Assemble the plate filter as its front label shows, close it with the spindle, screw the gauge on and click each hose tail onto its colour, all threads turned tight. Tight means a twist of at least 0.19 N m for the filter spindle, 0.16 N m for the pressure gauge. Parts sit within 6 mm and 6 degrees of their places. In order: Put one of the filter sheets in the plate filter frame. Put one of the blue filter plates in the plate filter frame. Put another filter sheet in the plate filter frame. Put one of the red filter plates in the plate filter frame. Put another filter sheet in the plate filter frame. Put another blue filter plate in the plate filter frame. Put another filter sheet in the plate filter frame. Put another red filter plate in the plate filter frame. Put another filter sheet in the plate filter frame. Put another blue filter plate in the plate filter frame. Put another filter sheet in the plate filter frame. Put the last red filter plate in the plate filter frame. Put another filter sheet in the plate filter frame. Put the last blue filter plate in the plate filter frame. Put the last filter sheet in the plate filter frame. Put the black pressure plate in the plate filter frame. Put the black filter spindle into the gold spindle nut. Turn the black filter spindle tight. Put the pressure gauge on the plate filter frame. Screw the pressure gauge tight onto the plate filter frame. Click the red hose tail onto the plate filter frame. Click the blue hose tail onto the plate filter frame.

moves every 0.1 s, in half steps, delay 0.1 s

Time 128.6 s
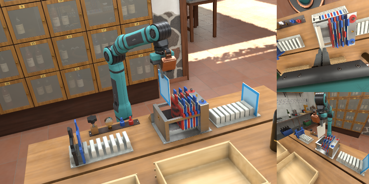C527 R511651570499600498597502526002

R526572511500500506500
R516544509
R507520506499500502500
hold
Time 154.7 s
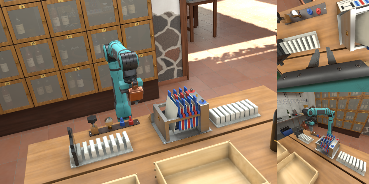C527 R466675555497600499596503526024

R370494461
R370494459500500500500
R370494459
R372494461501500498500
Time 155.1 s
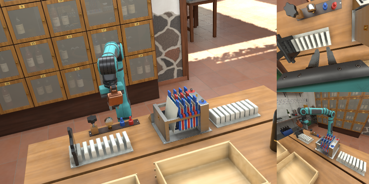C527 R445674549498600500596502526024

R370494461
R370494461
R370492459
R372494459500500500500
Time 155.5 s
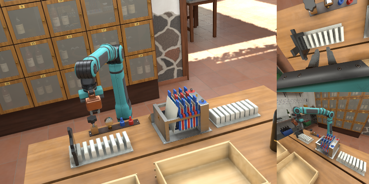C527 R420673541499600500596501526024

R374494460
R378496461
R395510468500500500500
R421532477
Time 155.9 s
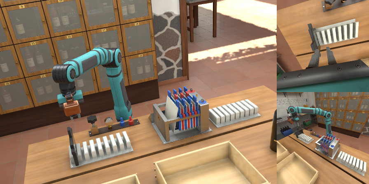C527 R397673533500600500597500526024

R452556487
R479576494
R494576498
R502564501
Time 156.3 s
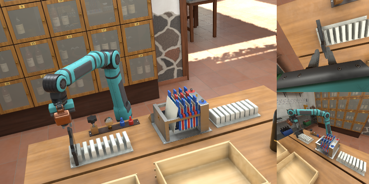C527 R388681531500600500597500526024

R503540503
R503518503
hold
hold
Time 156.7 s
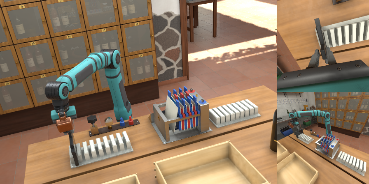C527 R388691531500600500596500526024

hold
hold
hold
R506498502
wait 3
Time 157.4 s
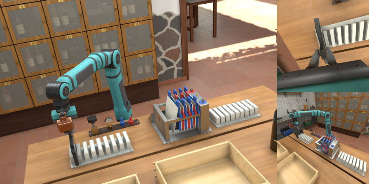C527 R389691530500600500596500526024

R501498502498500499476
hold
hold
R501498502500500500500
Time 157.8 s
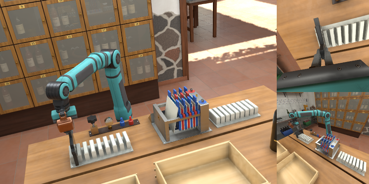C527 R389691530500600500596500526012

R501496502
R503480503
R503458503
R503424503
R501394502
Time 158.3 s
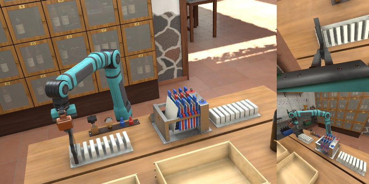C527 R389687531500600500596500526012

R503372503
R507364504
R526374511
R549388517
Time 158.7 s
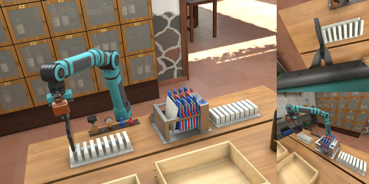C527 R390665531500600500596500526012

R581418528
R606444537
R622468541
R627480545500500500500
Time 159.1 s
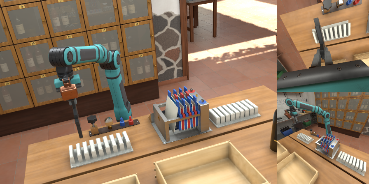C527 R404652535500600500596500526012

R629486543
R629488545
R629488543
R629488545
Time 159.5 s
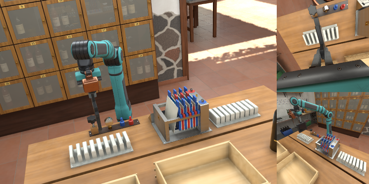C527 R427650543500600500597500526012

R629490543
R629490545
R629490543
R629488545
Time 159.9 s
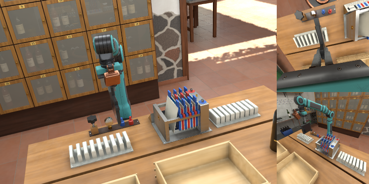C527 R450649550500600500597500526012

R627488544
R627490544
R627492543
R629494543
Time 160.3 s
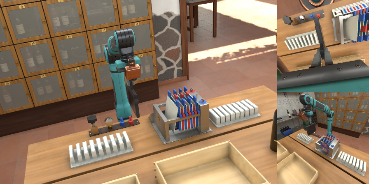C527 R472648558500600500597500526012

R629494543
R627498544
R618514540
R603532534
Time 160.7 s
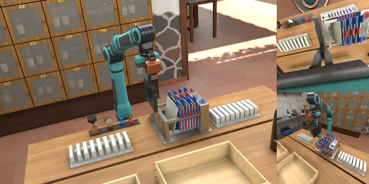C527 R495647566500600500596500526012

R578542525
R551542518
R527528509
R509512505
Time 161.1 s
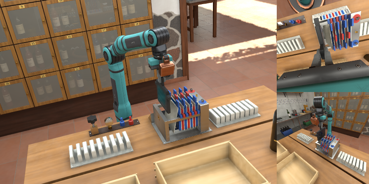C527 R509655570500600500596500526012

hold
R498496501
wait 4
R493496502
hold
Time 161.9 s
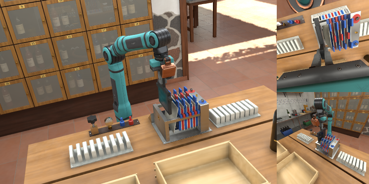C527 R510656570500600500596500526012

hold
hold
R499512502
R499534502
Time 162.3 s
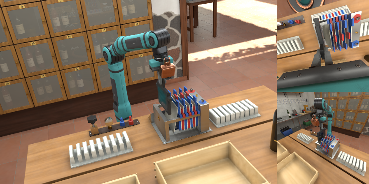C527 R509656570500600500597500526012

R499558502
R497574503
R497588503
R497598503
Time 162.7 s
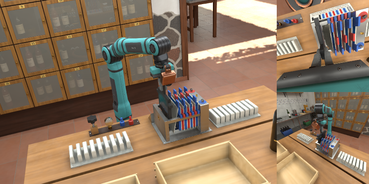C527 R509668570500600500596500526012

R501588502
R507568506
R518536509
R530514512
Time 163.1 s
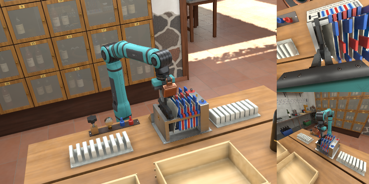C527 R510683570500600500597500526012

R536500512
R536496512
R523496508
hold
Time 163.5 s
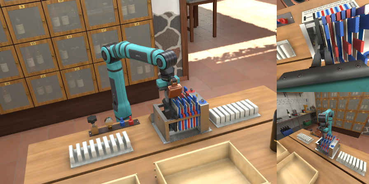C527 R516685572500600500597500526012

hold
hold
R498498501500500500512
hold
hold
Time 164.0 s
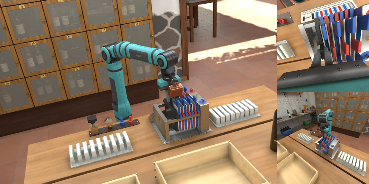C527 R517685572500600500596500526012

hold
R499486504
R499466504
R493448502
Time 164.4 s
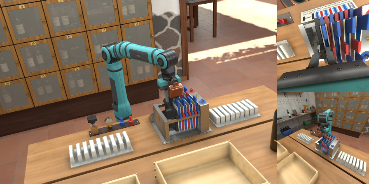C527 R517684572500600500596500526024

R485440502
R464450505
R437472510
R406496512
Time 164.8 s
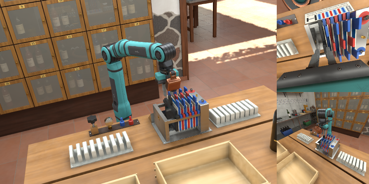C527 R514675572500600500597500526024

R380512513
R368518514
R363520515
R363522515
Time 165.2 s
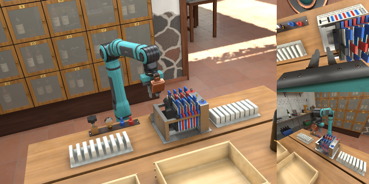C527 R493677574500600500597499526024

R363522515
R363522515
R365522516
R365522516
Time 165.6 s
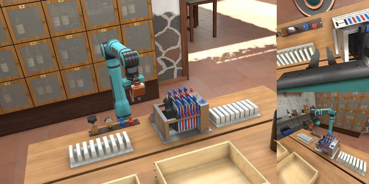C527 R469681577501600500597499526024

R363522515
R363522515
R363522515
R363522515
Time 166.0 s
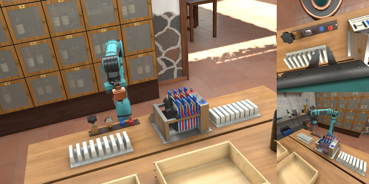C527 R448685579501600500597499526024

R364522513
R366520514
R370520513
R387518513
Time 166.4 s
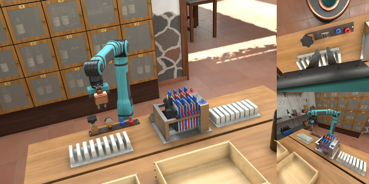C527 R424689581501600500597499526024

R413514510
R444508508
R472502503
R489500501
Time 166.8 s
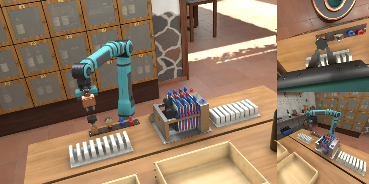C527 R407692583501600500597499526024

hold
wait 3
R501498502
R503498503
hold
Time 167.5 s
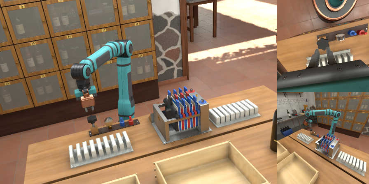C527 R406692583500600500597500526024

hold
hold
R500516500500500500540
R500532500500500500540
R500550500500500500540
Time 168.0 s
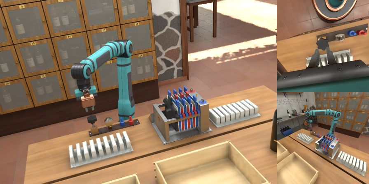C527 R406692583500600500596500526025

R501558502500500500521
R501558502
R499558502
R499554502
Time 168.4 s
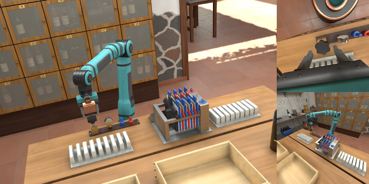C527 R406701583500600500596500526068

R499552502
R501548502
R501540502
R499526502
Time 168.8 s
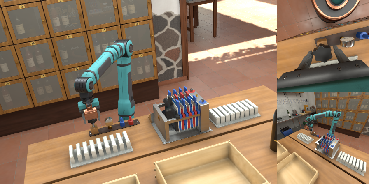C527 R406712583500600500596500526068

R499510502
hold
hold
R501498502500500500460
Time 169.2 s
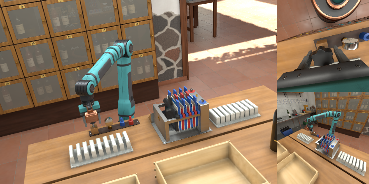C527 R406716583500600500596500526068

R499498502500500500460
R499498502500500500460
R499498502500500500490
R501494502498500499490
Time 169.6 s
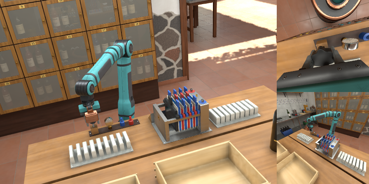C527 R406716583500600500596500526049

R501478502498500499490
R501454502
R502424501
R504406499501500498500
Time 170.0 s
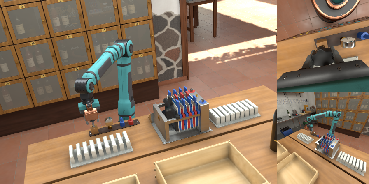C527 R406711583500600499597500526049

R522410494505500489500
R547430488508500477500
R581452476513500460500
R608466469515500446500
